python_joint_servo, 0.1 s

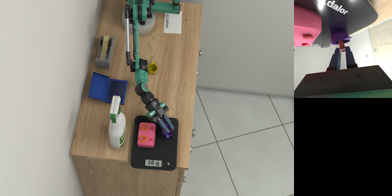R joints -9 68 128 47 49 -58, 537 185 64, 57 64 -51, -75 66 0, 12. Camera 1365 193 1698, -50 -6 -86, -12 99 1
arm.servo_j([-0.159, 1.178, 2.243, 0.814, 0.848, -1.010])
arm.gripper.move(0.012)

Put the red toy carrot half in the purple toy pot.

arm.servo_j([-0.159, 1.194, 2.255, 0.812, 0.849, -1.010])
arm.gripper.move(0.011)
